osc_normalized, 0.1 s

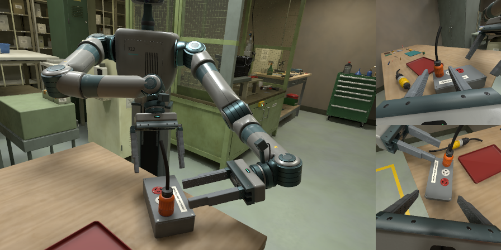R 654 196 86, 50 22 -84, 40 -92 0, 128. L 794 297 105, 27 -94 -21, -96 -28 0, 66. Camera 1282 303 451, -94 -5 -33, -8 99 8

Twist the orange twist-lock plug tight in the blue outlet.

[-0.011, -0.005, 0.036, 0.000, 0.000, 0.000, -1.00, -0.008, 0.026, 0.025, 0.000, 0.000, 0.000, -0.03]
